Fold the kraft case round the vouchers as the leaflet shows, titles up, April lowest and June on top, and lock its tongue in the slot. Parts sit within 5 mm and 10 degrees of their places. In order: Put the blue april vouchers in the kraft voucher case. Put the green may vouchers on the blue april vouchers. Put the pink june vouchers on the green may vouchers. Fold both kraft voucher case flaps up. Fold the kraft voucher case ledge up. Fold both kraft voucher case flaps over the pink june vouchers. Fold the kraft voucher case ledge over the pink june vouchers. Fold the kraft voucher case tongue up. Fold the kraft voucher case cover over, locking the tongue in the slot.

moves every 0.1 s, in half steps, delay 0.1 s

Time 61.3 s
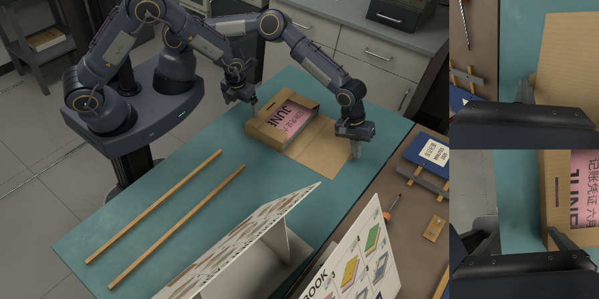C547 R513707495516598515578497438109e449596469 L606715447527594478426535558000e536635511

L480504514
L482512513
L485518509
L486518508
L490514506
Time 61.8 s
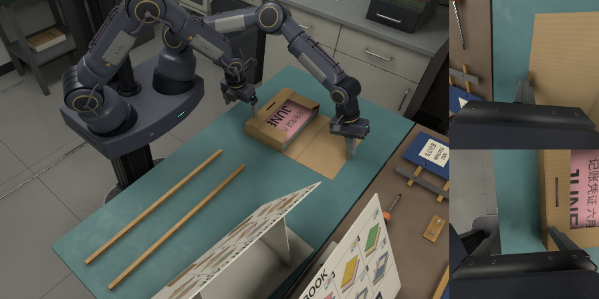C547 R513707495516598515578497438109e449596469 L602716450527594478426535558000e535630514

L497504502
L506482494
L512466481
L497470455
L475488438
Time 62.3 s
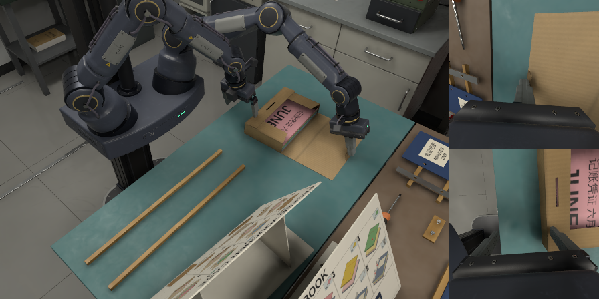C547 R513707495516598515578497438109e449596469 L603713448527594478426534558000e535632511

L471500448
L481506469
L491506489
R497510499 L495502496
hold
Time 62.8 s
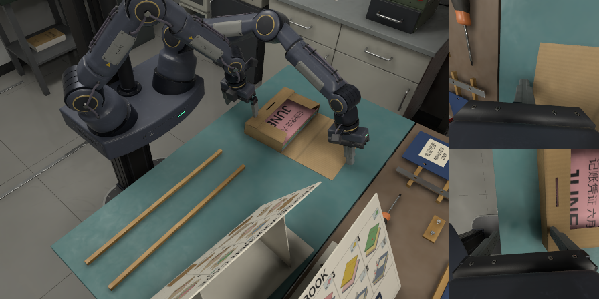C547 R513707495516598515578497438109e449596469 L599714439527594479426534558000e533633506

hold
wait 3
L496510500
L494522501502500499500
L493526504e505514501
L495518503
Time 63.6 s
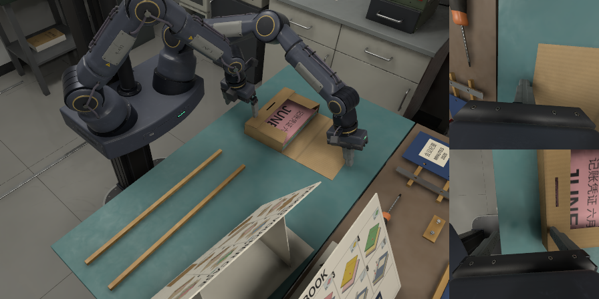C547 R513707495516598515578497438109e449596469 L598717439527594479426534558000e533634506

L490510506
L485504509
L485500509
L490490506
L491474505
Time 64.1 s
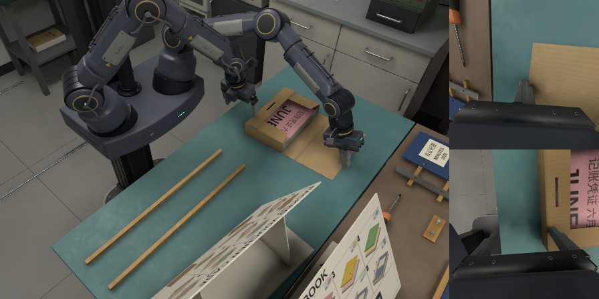C547 R513707495516598515578497438109e449596469 L596718440528594479426535558000e533632508

L490456506
L486438508506500506500
L480420514509500511500
L473410521510500513500
L464414526510500513500
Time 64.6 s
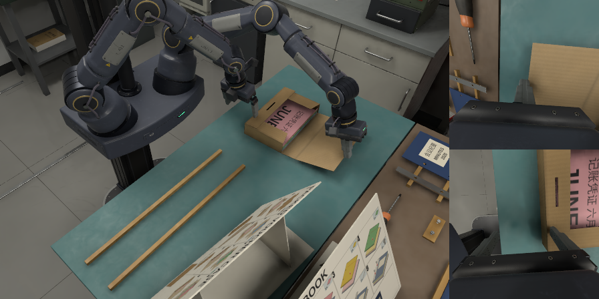C547 R513707495516598515578497438109e449596469 L595706441525595481425531559000e531626509

L460420531509500511500
L464436526508500509500
L497474502503500505500
L533516473500500500500
L546558460497500495500
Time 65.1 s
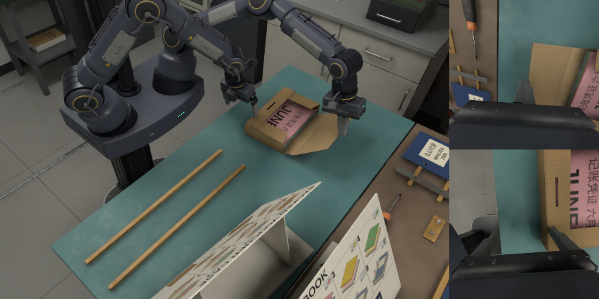C547 R513707495516598515578496438110e449596469 L589689446517598487423522560000e528618512

L540582466496500493500
L527596479
L516598488498500497500
L506580494
L500554500
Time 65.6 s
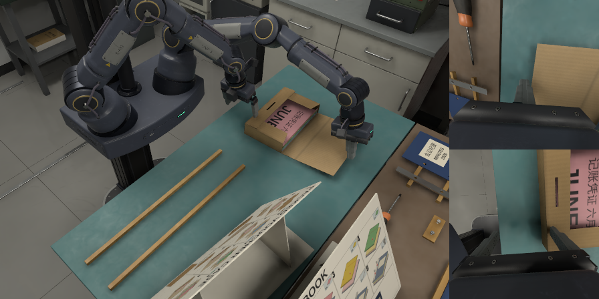C547 R513707495516598515578497438109e449596469 L598710439520597485424525560000e532636502

L491526505
L487504510
L486468511501500502500
L482440513505500509500
L471416522511500514500
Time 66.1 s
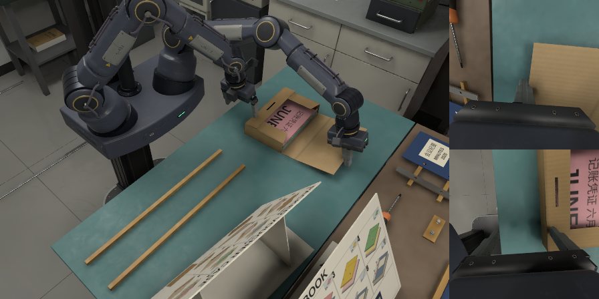C547 R513707495516598515578497438109e449596469 L597713440520597485424525560000e533634504

L460404531515502517500
L449402540516502518500
L441408545517500520500
L433418552513500518500
L426426556510500513500
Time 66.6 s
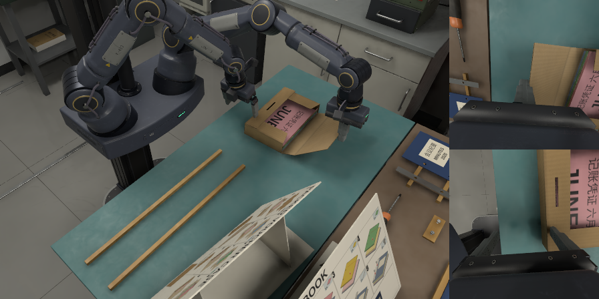C547 R513707495516598515578497438109e449596469 L587692447507600495422508562000e529624506

L421438562e473416572
L417452564502500503500
L415468568501500502500
L415482565
L436496548
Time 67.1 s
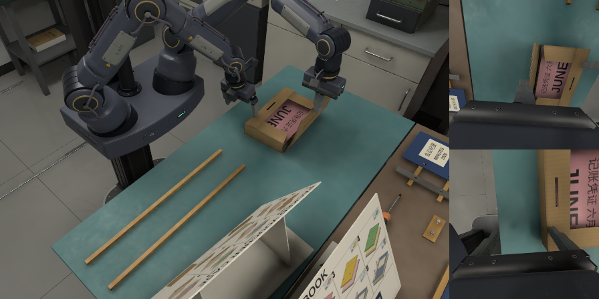C547 R513707495516598515578497438110e449596469 L567678463501600499421501562000e521603525

L455508534
L457528533
L448546538
L455560534
L466568525
